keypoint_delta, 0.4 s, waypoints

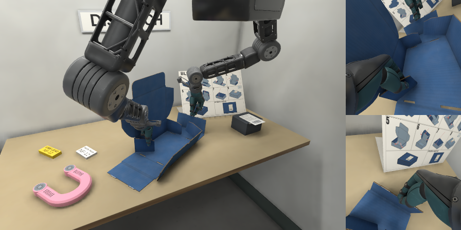R 107 485 1032, -22 92 -31, 54 38 75, 0, tips 15 42 124, 23 49 125, 6 51 125, -10 41 61. L -111 524 803, -1 100 1, -10 1 -100, 0, tips 17 -41 124, 17 -52 125, 6 -45 63, -10 -43 56. Base. Camera 577, 0 43 90, 100 0 0

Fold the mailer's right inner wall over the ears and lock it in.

R515500519488488481487492479t500504499i501500500m500499499r500500500 L500511495499500493500501502t500479491i503520491m500500500r500500500 B500500500
